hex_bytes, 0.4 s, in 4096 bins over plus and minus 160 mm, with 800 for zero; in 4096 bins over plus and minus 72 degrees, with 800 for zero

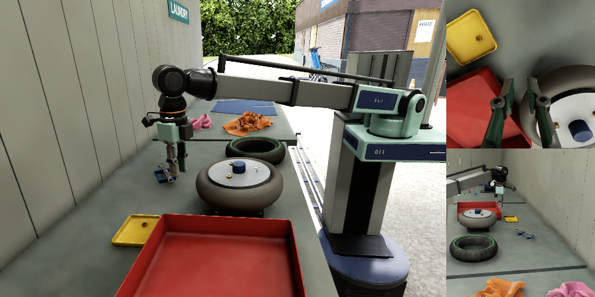R -128 288 612, -1 100 0, 49 0 87, 19. Base. Camera 429, -1 36 93, 100 3 0

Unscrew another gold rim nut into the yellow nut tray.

6F4B557447FB7F7CD7CCC800800800
